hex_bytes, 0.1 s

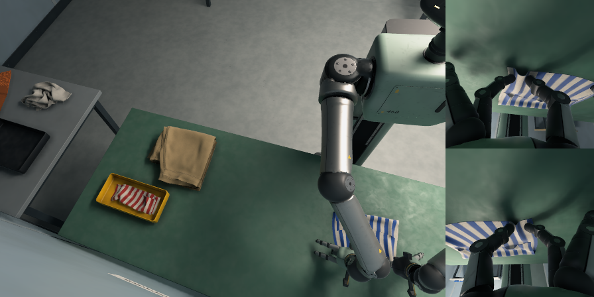R 360 1261 179, 8 93 36, -98 0 22, 16, tips 0 -18 145, 23 103 129, 0 15 146, -23 102 129. L 540 1262 150, 1 93 38, -100 0 4, 16, tips 0 19 144, 23 -103 129, 0 -15 146, -23 -102 129. Base. Camera 1280, -9 88 47, 100 10 0

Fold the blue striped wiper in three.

80A7F57FC800800800EE180080D7FF8008008008007F38008008008007F9814803800800800EC7800800800800800800800800800800800800800800800
